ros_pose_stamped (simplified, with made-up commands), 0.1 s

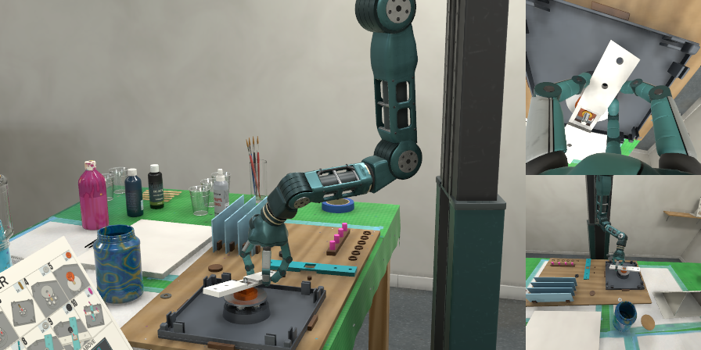R 350 52 92, 5 -2 -100, -86 51 -5, 38, tips 0 -45 153, 17 10 150, -16 9 147. Base. Camera 255 1608 753, 6 -97 -25, -100 -6 -3
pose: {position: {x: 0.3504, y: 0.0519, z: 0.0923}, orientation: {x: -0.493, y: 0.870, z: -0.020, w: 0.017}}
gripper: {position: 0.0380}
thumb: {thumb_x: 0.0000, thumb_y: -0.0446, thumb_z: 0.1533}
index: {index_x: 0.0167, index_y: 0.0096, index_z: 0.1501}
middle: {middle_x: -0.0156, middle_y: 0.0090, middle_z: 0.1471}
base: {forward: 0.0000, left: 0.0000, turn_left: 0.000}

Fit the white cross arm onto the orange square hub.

pose: {position: {x: 0.3502, y: 0.0518, z: 0.0937}, orientation: {x: -0.493, y: 0.870, z: -0.020, w: 0.016}}
gripper: {position: 0.0236}
thumb: {thumb_x: 0.0000, thumb_y: -0.0122, thumb_z: 0.1434}
index: {index_x: 0.0009, index_y: -0.0062, index_z: 0.1388}
middle: {middle_x: -0.0077, middle_y: -0.0009, middle_z: 0.1432}
base: {forward: -0.0001, left: 0.0000, turn_left: 0.000}
